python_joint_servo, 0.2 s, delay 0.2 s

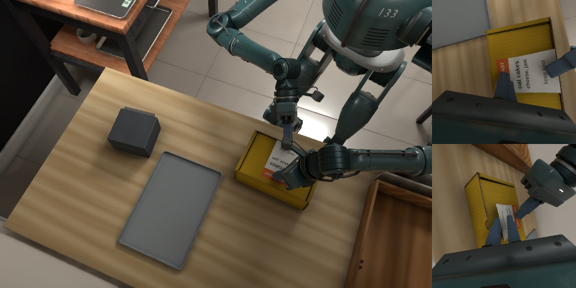R joints 58 25 -66 117 -149 63 147, 489 54 101, 62 58 -53, 56 14 81, 14. L joints 80 32 -73 81 90 -74 -52, 575 84 91, 19 -44 -88, -97 8 -25, 0. Torso joints 348. Base. Camera 917 177 1014, -30 -28 -91, -65 76 -2
right.servo_j([1.005, 0.443, -1.146, 2.036, -2.598, 1.100, 2.562])
right.gripper.move(0.014)
left.servo_j([1.403, 0.558, -1.274, 1.413, 1.564, -1.286, -0.904])
left.gripper.move(0.000)
torso.move(0.348)
base.move(0.000, 0.000, 0.000)

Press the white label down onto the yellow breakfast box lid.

right.servo_j([1.001, 0.546, -1.099, 2.195, -2.550, 1.162, 2.585])
right.gripper.move(0.060)
left.servo_j([1.406, 0.555, -1.275, 1.409, 1.567, -1.292, -0.905])
